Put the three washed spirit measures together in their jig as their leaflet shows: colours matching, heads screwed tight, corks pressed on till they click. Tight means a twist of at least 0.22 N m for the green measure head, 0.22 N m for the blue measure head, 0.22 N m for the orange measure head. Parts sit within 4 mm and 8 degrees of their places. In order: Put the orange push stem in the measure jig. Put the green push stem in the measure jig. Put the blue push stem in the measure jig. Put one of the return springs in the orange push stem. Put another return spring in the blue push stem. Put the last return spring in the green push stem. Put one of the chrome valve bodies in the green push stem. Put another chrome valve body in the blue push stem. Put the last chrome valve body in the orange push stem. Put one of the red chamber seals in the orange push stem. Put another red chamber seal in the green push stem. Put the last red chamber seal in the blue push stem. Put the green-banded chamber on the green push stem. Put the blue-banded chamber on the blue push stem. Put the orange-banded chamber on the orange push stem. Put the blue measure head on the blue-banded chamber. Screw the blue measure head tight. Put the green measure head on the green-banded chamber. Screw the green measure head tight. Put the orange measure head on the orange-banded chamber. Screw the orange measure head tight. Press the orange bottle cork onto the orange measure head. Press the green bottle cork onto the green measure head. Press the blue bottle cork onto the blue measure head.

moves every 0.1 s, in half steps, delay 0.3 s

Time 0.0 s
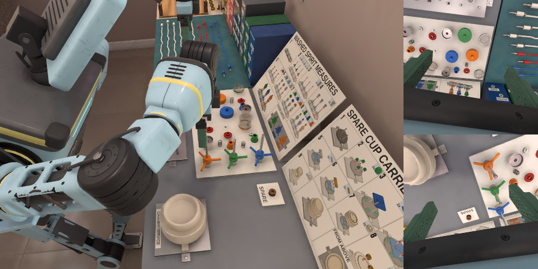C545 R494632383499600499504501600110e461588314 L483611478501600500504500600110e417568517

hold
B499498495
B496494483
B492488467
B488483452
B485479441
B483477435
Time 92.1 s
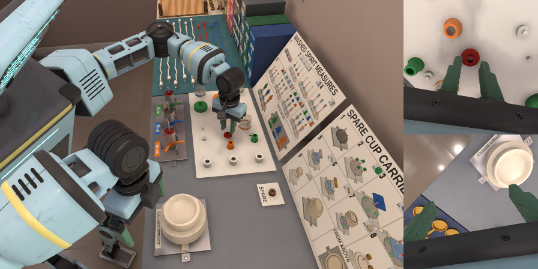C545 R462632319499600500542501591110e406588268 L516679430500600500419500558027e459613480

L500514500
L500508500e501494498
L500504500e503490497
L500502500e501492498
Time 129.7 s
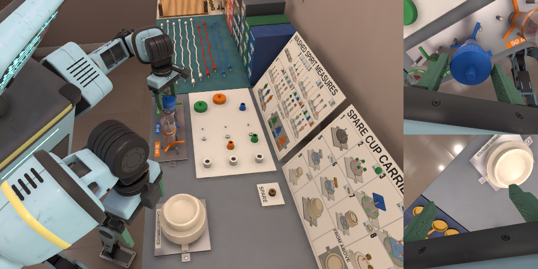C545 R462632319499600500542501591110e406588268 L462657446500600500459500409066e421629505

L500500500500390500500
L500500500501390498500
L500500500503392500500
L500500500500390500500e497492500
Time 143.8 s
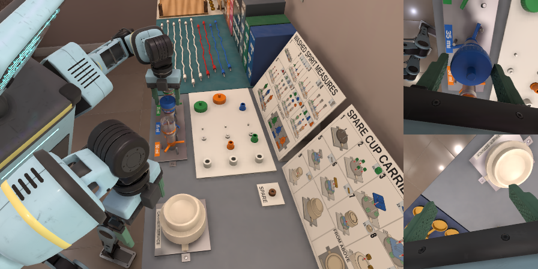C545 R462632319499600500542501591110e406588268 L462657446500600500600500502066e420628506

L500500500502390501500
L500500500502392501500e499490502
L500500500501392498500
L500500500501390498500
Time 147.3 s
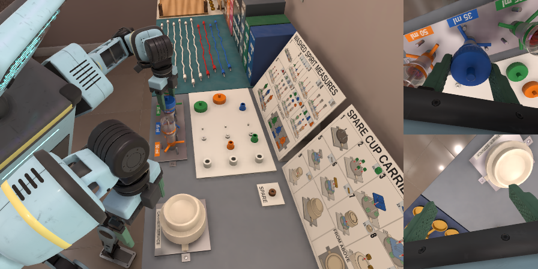C545 R462632319499600500542501591110e406588268 L462657446501600501562499578056e421627506

L498500499499610502500
L498500499499610502500
L498500499500610503500
L498500499500612503500
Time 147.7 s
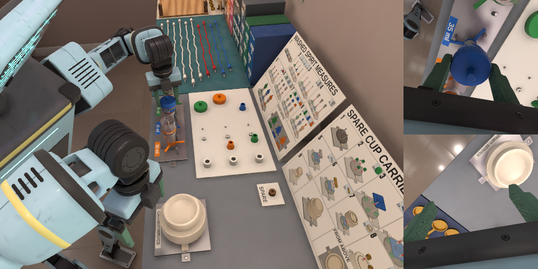C545 R462632319499600500542501591110e406588268 L462658446501600500599499517056e420627506

L497500500500612503500e499496502
L497500500499610502500
L499500502500608503500
L500500500500610503500
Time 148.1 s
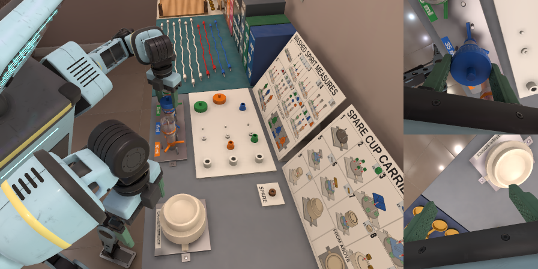C545 R462632319499600500542501591110e406588268 L462658445501600500579499438056e421628505

L500500500502610501500
L499500502500610500500
L499500502500610500500
L500500500500602500510e502496501
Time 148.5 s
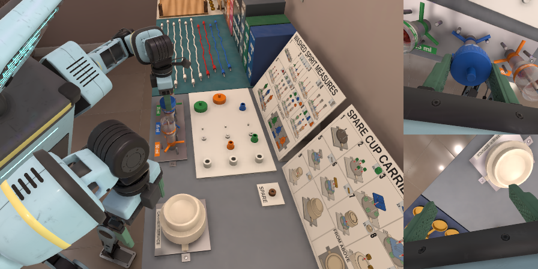C545 R462632319499600500542501591110e406587268 L462658445500600499507499400056e420628505

L500500500500562500500
L500500500500512500500
L502498501500454500500
L500500500500412500500
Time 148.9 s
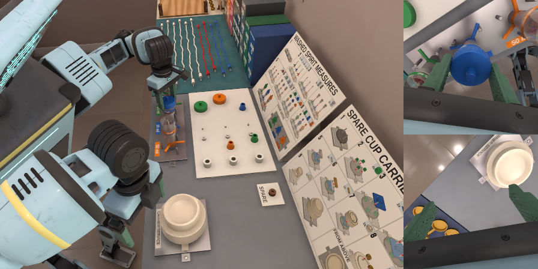C545 R462633319499600500542501591110e406589268 L462658445500600500429500430065e421628506

L500502500500394500500
L500502500502390501500
L500500500502390501500e500492500
L500498500501392498500
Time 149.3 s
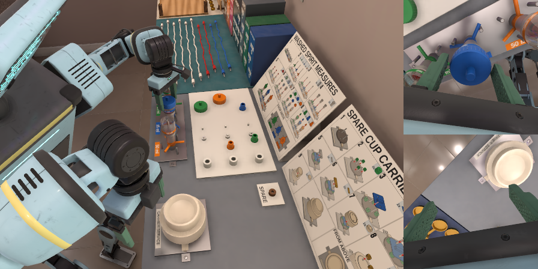C545 R462632319499600500542501591110e406588269 L462658446500600500463500407066e421629506

L500500500501392498500
L500502500500392500500
L500500500500392500500
L500500500500392500500e499494502
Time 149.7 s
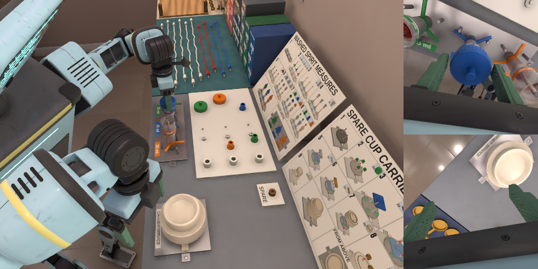C545 R463632319499600500542501591110e406587269 L462657446500600500534500406066e420628506

L500500500500390500500
L500500500500390500500
L500498500501392498500
L500500500502390501500
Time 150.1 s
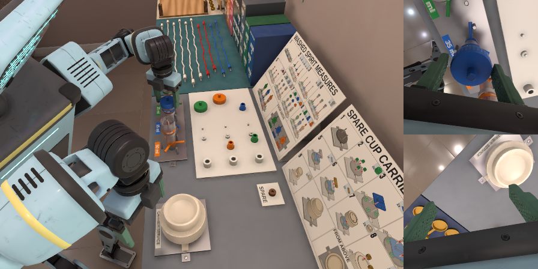C545 R462633319499600500542501591110e406588268 L462658446500600500596500471066e420628506

L500500500500390500500
L500500500500390500500e500496500
L500500500500392500500
L500500500500392500500
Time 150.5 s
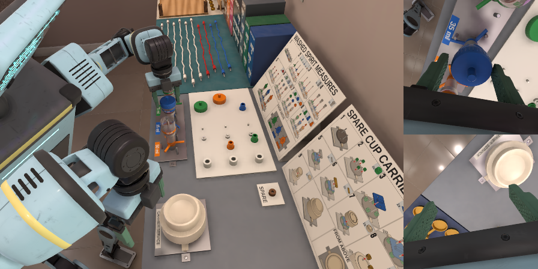C545 R462632319499600500542501591110e406588269 L462658446500600500586500551066e420628506

L500500500500392500500
L500500500500390500500e496492502
L500500500500390500500
L500500500502392501500
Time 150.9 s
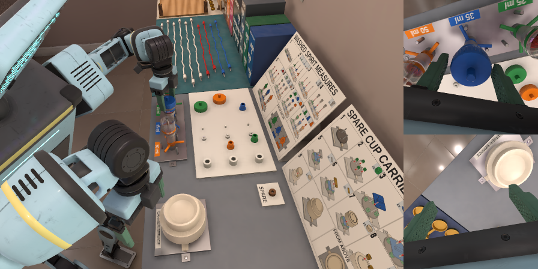C545 R462632319499600500542501591110e406588269 L462658446500600500530500595066e420627506

L500502500502392501500
L500500500501390498500
L500500500501390498500
L500500500500392500500
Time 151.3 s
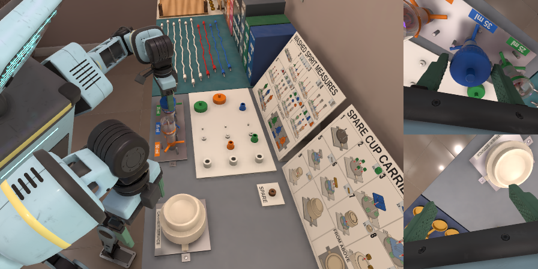C545 R462632319499600500542501591110e406588268 L462658446500600500450500587066e420626506

L500500500500392500500e500496500
L500500500501398498479
L500500500501436498500
L500498500500474500500
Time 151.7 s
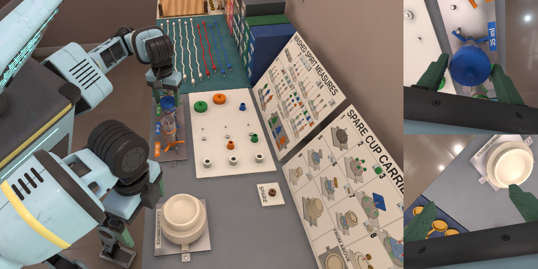C545 R462632319499600500542501591110e406588268 L462658446500600500402500522066e420627506

hold
hold
hold
hold
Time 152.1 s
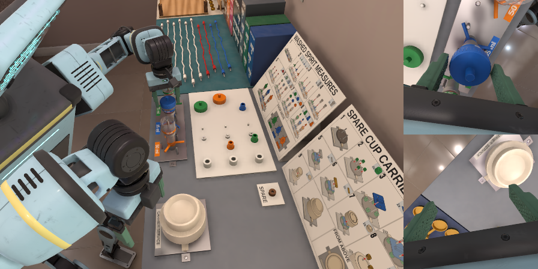C545 R462632319499600500542501591110e406588268 L462658446500600500404500472066e420626506

hold
hold
L500500500500544500500
L500500500498586499500
L500500500498602499500e498498499
